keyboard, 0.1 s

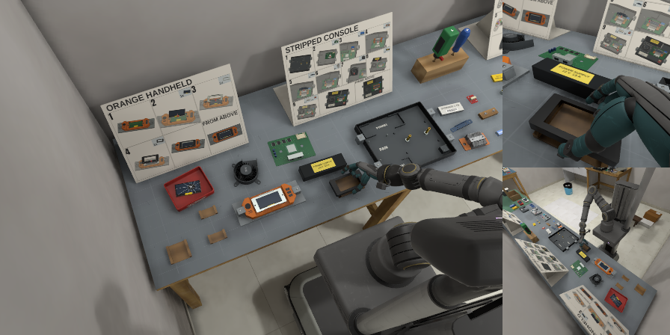R 320 1216 570, -55 80 -22, -38 0 93, 46, tips 13 -1 105, 12 79 105, 5 37 62. Base. Camera 1244, -1 89 46, 100 1 0

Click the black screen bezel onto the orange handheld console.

> x1
